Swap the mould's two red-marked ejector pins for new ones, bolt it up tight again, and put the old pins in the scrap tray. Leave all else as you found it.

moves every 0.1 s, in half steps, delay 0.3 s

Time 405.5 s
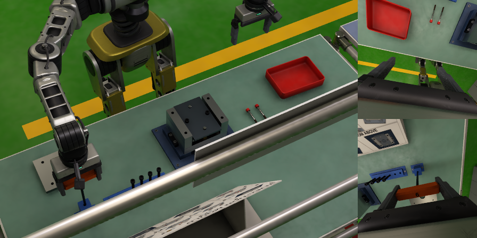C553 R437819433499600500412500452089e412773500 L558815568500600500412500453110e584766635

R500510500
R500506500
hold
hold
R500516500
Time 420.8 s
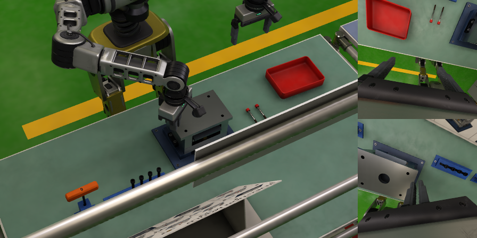C553 R497823483501600500446501416012e429764502 L558815568500600500412500453110e584766635

R441504433500594500504
R442504435500594500500
R444506436499594502503e487498500
R446516437499594502500
R450528441500594500504
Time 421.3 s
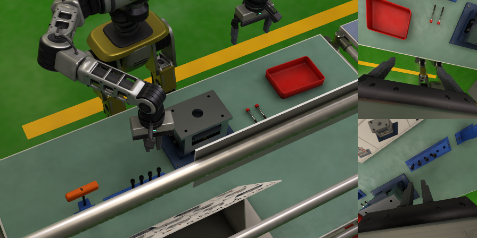C553 R482825465500600500401501488019e420765501 L558815568500600500412500453110e584766635

R463544460500594500500
R481552476500592500500
R494544492499576502500
R498532499499554502500
R500516500500528500500
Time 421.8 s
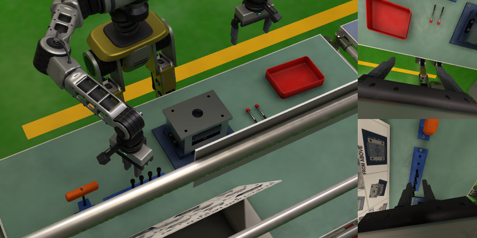C553 R470831452500600500421500561026e418768501 L558815568500600500412500453110e584766635

R500506500500510500500
hold
hold
hold
R500510500
